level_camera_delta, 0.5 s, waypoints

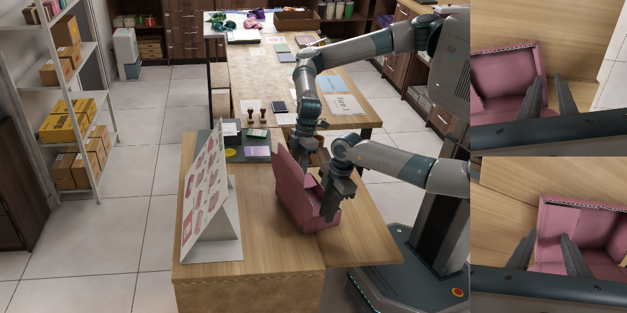R 207 865 1070, -11 97 -20, 34 -15 -93, 48. L 275 860 871, -11 99 -2, 34 1 -94, 24. Base. Camera 938, -1 58 81, 100 1 0

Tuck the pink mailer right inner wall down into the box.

R499536502517501506492 L502514499498500500501 B500500500
